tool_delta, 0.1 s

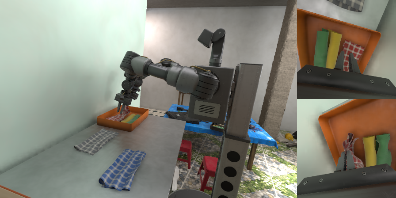R -155 340 1286, -35 93 11, 89 36 -27, 4. L -180 350 1104, -25 97 8, -92 -26 29, 15. Base. Camera 452, 2 21 98, 100 -8 0

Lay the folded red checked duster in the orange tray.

R497487503505500500498 L500500500
